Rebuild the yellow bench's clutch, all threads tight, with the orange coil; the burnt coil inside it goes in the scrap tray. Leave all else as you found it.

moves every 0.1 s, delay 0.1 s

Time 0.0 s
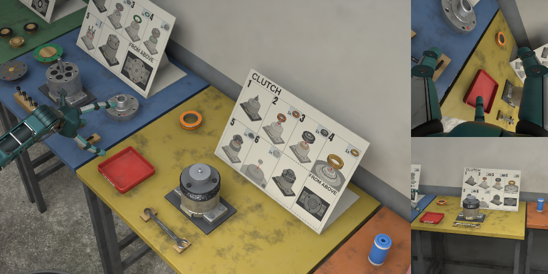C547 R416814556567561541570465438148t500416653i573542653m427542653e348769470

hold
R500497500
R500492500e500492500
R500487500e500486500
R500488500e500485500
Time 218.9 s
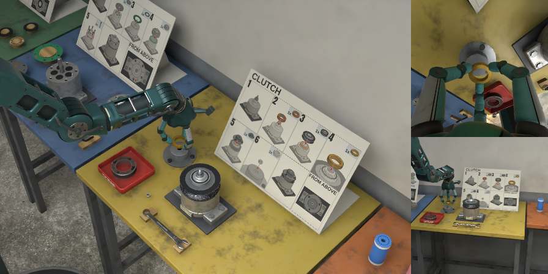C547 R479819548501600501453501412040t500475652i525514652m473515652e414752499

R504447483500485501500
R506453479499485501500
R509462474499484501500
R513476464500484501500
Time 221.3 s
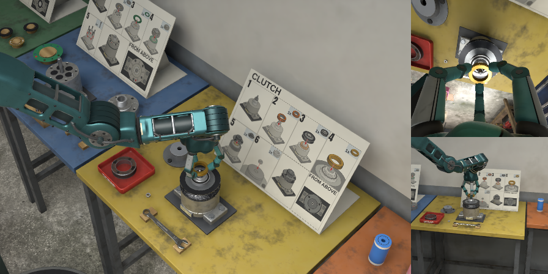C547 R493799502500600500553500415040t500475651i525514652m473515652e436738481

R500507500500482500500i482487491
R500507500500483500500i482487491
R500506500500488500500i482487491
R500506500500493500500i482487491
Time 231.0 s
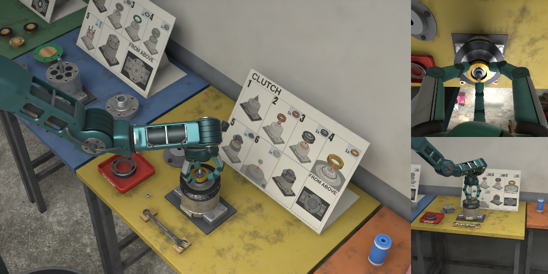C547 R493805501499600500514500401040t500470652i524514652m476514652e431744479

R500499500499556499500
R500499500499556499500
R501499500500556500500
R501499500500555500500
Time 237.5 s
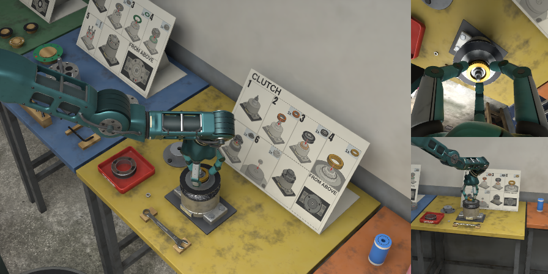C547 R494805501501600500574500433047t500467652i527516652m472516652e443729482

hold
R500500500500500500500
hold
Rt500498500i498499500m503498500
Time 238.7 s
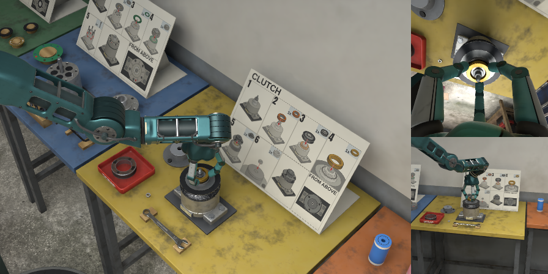C547 R494805501500600499548499412041t500469652i524514652m476514652e437737480

R500500500501556499500
R500500501500556499500m520489490
R500500501500556499500
R500500501500556499500
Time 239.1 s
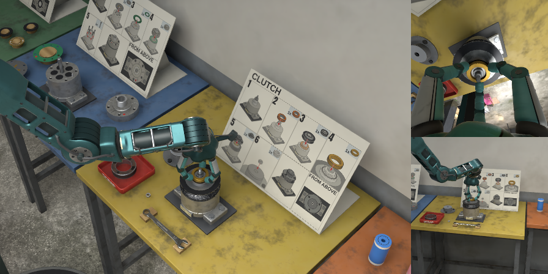C547 R493806500500600499469499405040t500469652i523513651m476514652e422750479

R501500501500556500500
R501500501500552499500
R502499501500534499500
R502499501
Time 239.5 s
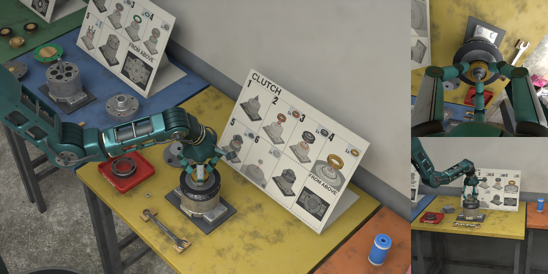C547 R493806501499600500411499455040t500469651i523513651m476514652e413756482

hold
hold
R502499501500498500500t500507498i490495496m511494496
R502499501500497500500t500499500i499500500m501500500
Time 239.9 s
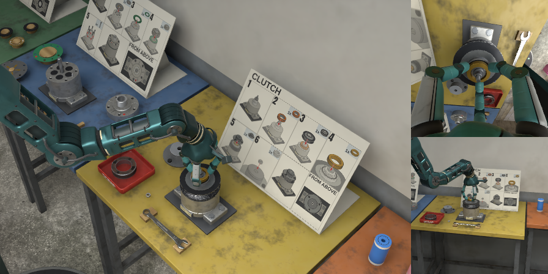C547 R493806501500600500406500466040t500469651i523514652m476514652e412756482

R502499501499496500500i501500500m499500500
R502500501499492500500t500498500i501501500m499501500
R501501500500474500500
R500501500500455501500t500499500
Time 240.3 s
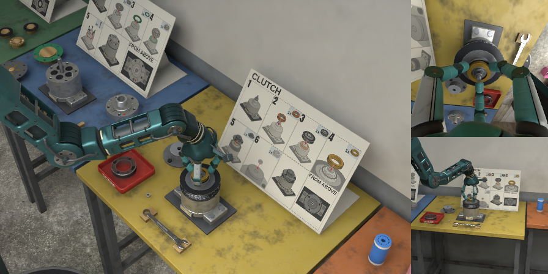C547 R493805501500600500408500460045t500468652i526515652m474515653e412756482

R500500499500446501500t500502500
R501500499500444500500t500502500
R501500500500443500500
R500500500500443501500
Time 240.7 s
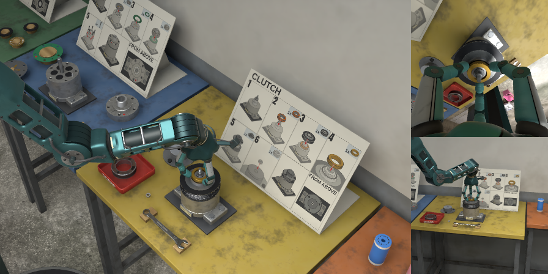C547 R493805501501600499456499410045t500469652i526515652m473515653e420752479

R500500500500443501500m501499499
R500500500501443501500
R499499500501447502500m502499499
R499499500500452502500
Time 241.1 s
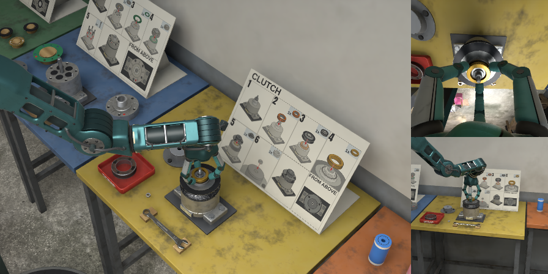C547 R494806501502600499536499407045t500468652i526515652m473516652e434741480

R499499500499465501500t500501499
R499499500500482501500
R499499500t500502499
hold
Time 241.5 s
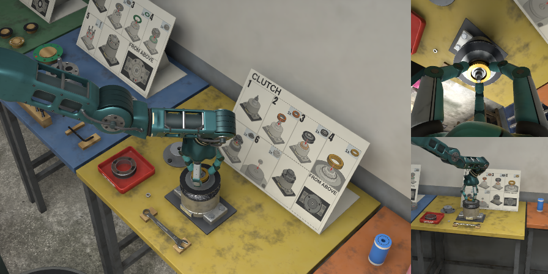C547 R493806501500600500577500436045t500468651i526515652m474515652e445727483

hold
hold
R500500500500502500500t500498501i501500500m502499500
R500500500499503499500t500500501i497499499
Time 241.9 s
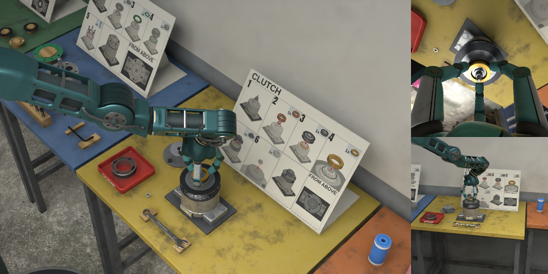C547 R493805501500600500577500436045t500469651i526515652m474515652e445726483

R500500500500503499500t500507498i490494496m510494496
R499500500500507500500t500514495i482490492m517490492
R500500500500523500500t500515494i480489491m520488490
R500499500500540500500t500513495m519489491
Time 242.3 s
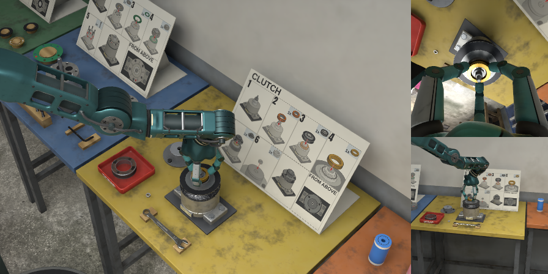C547 R493806501501600500573499432041t500470651i525514651m475514652e443729482

R500499500500551500500
R499499500500555499500i482490492
R499499500501556499500
R500499500501556499500
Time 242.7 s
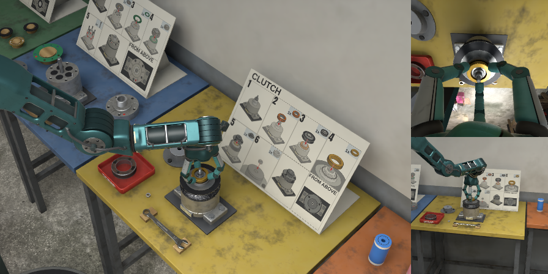C547 R493806501500600499514499401040t500470651i524514651m476514651e430744479

R500499500500556500500
R500499501500556500500
R500499501500557499500
R500499501500555499500
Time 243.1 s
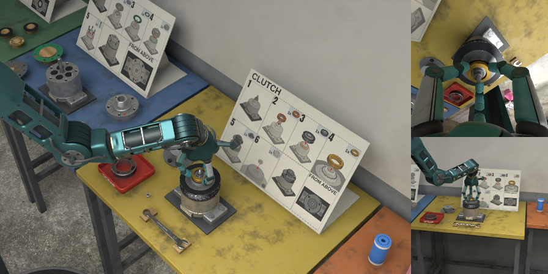C547 R493806501499600499438499422040t500470651i524514651m476514651e417754480

R501499501500538499500
R502499501500516499500
hold
hold
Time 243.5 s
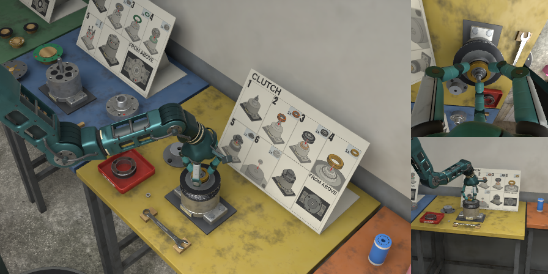C547 R493806501500600500406500466040t500470651i524514651m476514651e412756483

R501499500500499500500t500508498i488494496m512493496
R501499500500497500500t500501500i498499500m502499500
R501499500500496500500t500499500i501500500m499500500
R501499500500492500500t500499500i501501500
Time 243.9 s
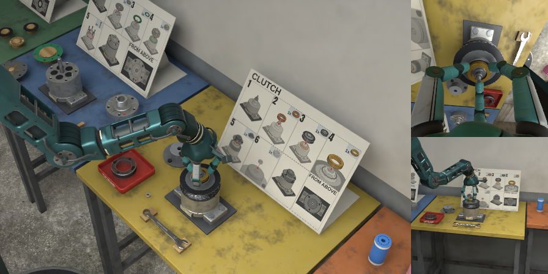C547 R493806501501600500406500465042t500470652i524514652m475514652e412756482

R500500500500475501500m500500499
R500501500500456501500
R501501499500445501500t500501499
R500500499500443501500
